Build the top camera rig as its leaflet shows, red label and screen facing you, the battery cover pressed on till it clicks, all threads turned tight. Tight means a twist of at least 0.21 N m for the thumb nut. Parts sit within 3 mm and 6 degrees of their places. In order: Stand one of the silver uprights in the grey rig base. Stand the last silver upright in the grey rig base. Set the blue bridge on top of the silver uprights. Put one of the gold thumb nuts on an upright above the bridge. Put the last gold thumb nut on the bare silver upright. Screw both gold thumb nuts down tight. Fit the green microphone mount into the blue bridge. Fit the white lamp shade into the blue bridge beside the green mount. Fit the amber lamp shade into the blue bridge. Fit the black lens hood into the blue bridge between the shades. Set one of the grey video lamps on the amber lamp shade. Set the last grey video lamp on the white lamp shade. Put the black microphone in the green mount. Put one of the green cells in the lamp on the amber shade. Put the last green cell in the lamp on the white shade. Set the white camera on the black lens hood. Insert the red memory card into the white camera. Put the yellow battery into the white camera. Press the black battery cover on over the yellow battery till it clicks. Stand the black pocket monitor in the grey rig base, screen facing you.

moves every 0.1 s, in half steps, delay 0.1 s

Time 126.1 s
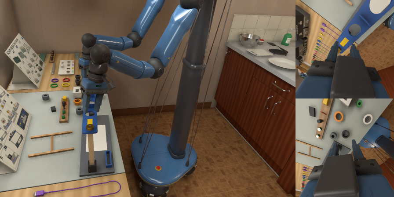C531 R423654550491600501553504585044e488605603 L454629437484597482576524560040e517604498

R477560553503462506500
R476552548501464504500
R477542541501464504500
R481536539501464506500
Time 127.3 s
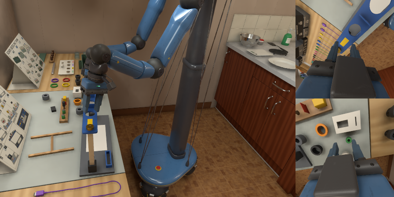C531 R414682577481598494478501598044e493613619 L454629437484597482577524560040e517604498

R500532512502490502500
R499518506
hold
R500500500
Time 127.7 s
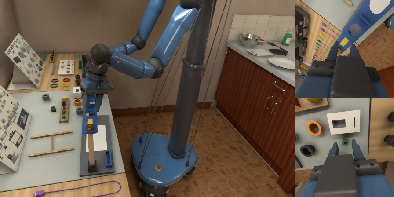C531 R413687579480598494471500596044e494613620 L454629437484597482577524560040e517604498

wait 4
R502518500500498502500
R502538500
R500540502
R498532500498500500500
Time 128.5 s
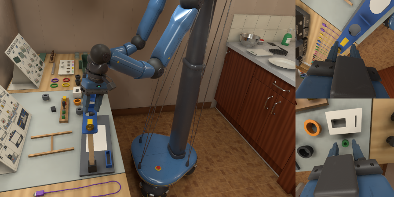C531 R413693579480598494470499596044e492612619 L454629437484597482577524560040e517604498

R500518500
R502504502
hold
R502500500500500500460
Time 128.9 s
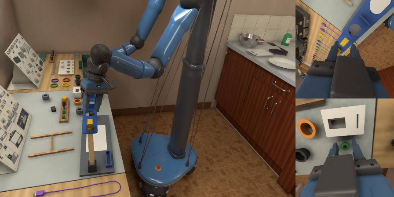C531 R413696579480598493470500596044e492612619 L454629437484597482577524560040e517604498

R500500500500500500460
R500500500500500500460
hold
hold
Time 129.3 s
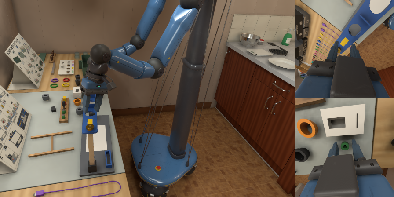C531 R413696579480598493470500596030e492612619 L454629437484597482577524560040e517604498

R500498500500500500470
hold
hold
R500500500
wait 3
R502472498
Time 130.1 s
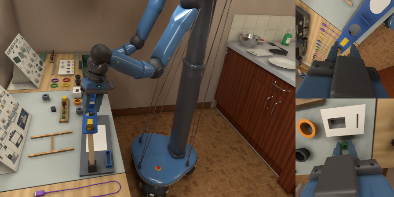C531 R413696579480598493470500596023e492612619 L454629437484597482577524560040e517604498

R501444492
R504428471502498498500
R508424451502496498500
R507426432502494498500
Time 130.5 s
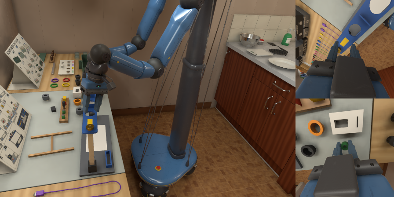C531 R414684575480598494470500595023e494612618 L454629437484597482577524560040e517604498

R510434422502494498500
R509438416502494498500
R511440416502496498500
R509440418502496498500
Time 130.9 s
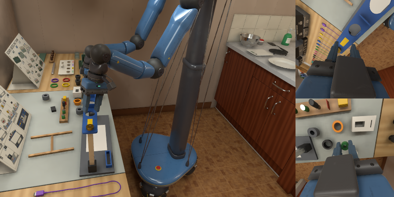C531 R416669558481598494465499594024e490608609 L454629437484597482577524560040e517604498

R507440418502496498500
R504436421500496500500
R500432423500496502500
R499428428
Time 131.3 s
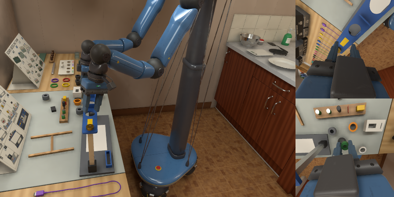C531 R417658542482598495463498593023e486603600 L454629437484597482577524560040e517604498

R497424430500498502500
R499422432499496504500
R505424431
R523434430498496502500
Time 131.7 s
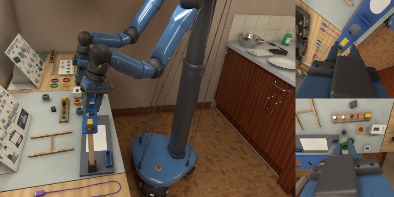C531 R417639524480598494461497592023e481591586 L454629437484597482577524560040e517604498

R541444428498496500500
R560464432498494500500
R568480437496492499500
R566500451496494499500
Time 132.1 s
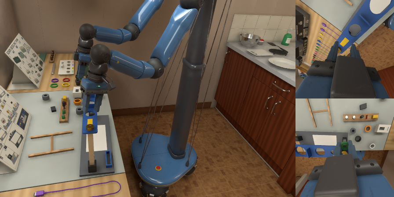C531 R427629509480598492457498590023e485586578 L454629437484597482577524560040e517604498

R554514465498496498500
R536526479
R519526489498498498500
R508518497
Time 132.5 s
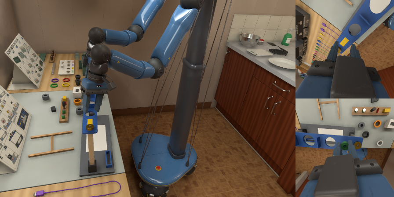C531 R438632502481598490455500589023e489587576 L454629437484597482577524560040e517604498

hold
hold
hold
hold
hold
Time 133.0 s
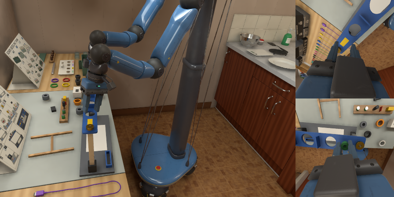C531 R438634502481598489454501589023e489587576 L454629437484597482577524560040e517604498

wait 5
R502502502502500502500
R503506504
R502510502
R500512502
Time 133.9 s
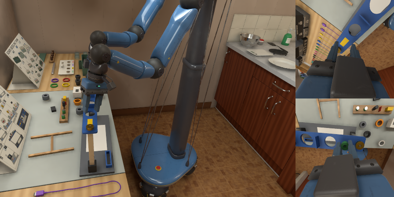C531 R438635502481598490454500589023e490588576 L454629437484597482577524560040e517604498

R500516502
R500520500
R500514500
hold
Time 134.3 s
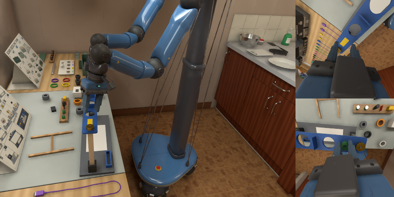C531 R438639502481598491454500589023e490588577 L454629437484597482577524560040e517604498

hold
R500502500500500500512
hold
hold
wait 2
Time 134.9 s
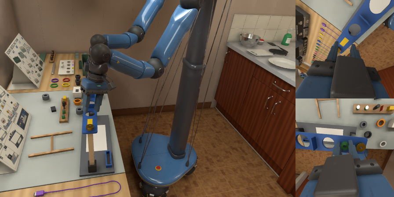C531 R438639502481598490454500589035e490588577 L454629437484597482577524560040e517604498

hold
hold
hold
R495468507 L481476521502494500500
R484442518498502500500 L459456544506488501526
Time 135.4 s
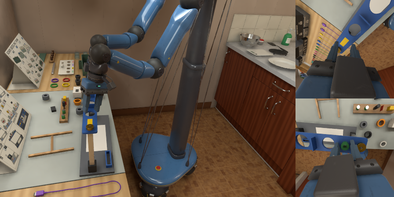C531 R438636503481598490454500589035e490588577 L453628438484597482575523561040e515604498

R462450545494504503500 L444462564508484503500
R441476572493506505500 L434480579510482503500
R435490587493508505500 L433492587510480503500
R437494591493508505500 L435498591510480503500
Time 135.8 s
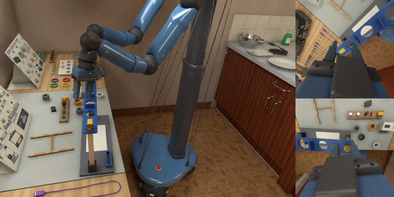C531 R427629516477596486458503591035e486594586 L439622454484598487566520573063e507601502

R445494592493506507500 L441506592510480501500
R452494595493506507500 L447510592510480501500
R456494598495508507500 L454514593510478501500
R460494598495508509500 L456516596508478501500
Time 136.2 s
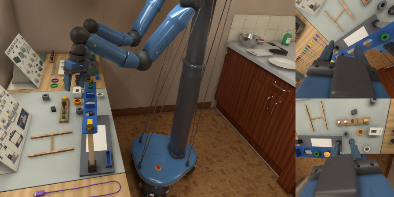C531 R415628537472594482463506593035e486602599 L427624475486599492553515584066e501600509

R465494599495508509500 L461520600508478499500
R469494603495508507500 L467522601508478499500
R474494606497508506500 L475528600508478499500
R478494606497506508500 L483532599506478499500
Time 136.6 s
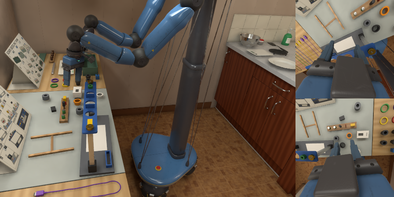C531 R408627560465592480468508594035e488608612 L419630497488599495538509592066e499600519

R483494605497506508500 L489538598504478497500
R488494606499508508500 L495542598504478497500
R492496608499508508500 L502548595504480497500
R496496607499508508500 L506554592502480498500
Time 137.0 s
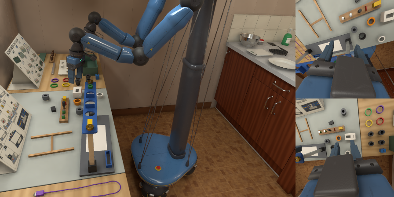C531 R405625583459589480472508596035e493613623 L417639518491599495522507597066e500602528

R498498609501506508500 L510556590502482498500
R500500609501506508500 L516558589502484498500
R504502606501508506500 L517560586502486498500
R506506606503508504500 L519562586502488498500
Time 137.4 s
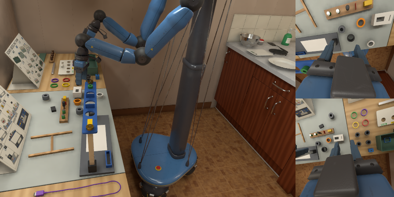C531 R405625607453586482476507597035e500616632 L420652538494600495510506599066e503604536

R504510608503506504500 L521560586504490497500
R504516606501506504500 L525560585504492497500
R501522601500506502500 L527562583504492497500
R498526591500506500500 L531562583506492497500
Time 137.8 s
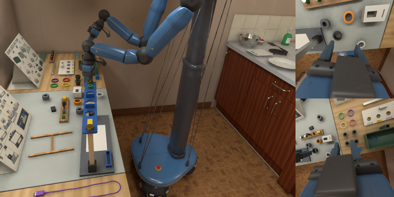C531 R406629630450585484480506598035e505618637 L425666557496600496503504600066e506606543

R497524573500506500500 L532562578506494497500
R497520551 L534562572503494496500
R497512527500502500500 L530558561503496496500
L524552547504496497500
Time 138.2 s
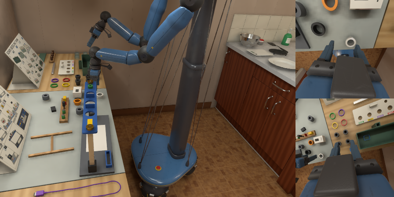C531 R405633642450585485483507598035e505618640 L432680573499600499498501600066e507605549

L518544530
R502498498 L510534515
L505518505
hold
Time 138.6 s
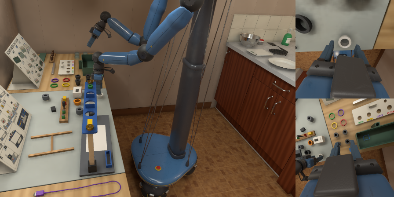C531 R405633642450585486483507598035e506618640 L435688577500600500497500600066e506605551

L500500500
hold
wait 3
L500516500
L500534500500498498500
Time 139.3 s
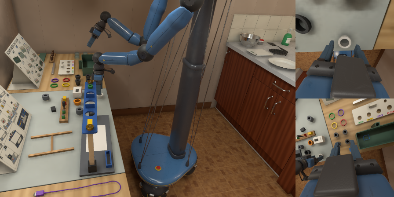C531 R405633642450585486483507598035e506618640 L435689577500600500497500600066e506604551

L500536500
L500528500
L502516500
hold
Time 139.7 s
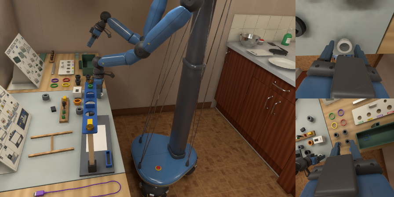C531 R405633642450585486483507598035e506618640 L435696577501600500496500600066e502601552

hold
L500498500500500500460
L500500500500500500460
L500500500500500500460
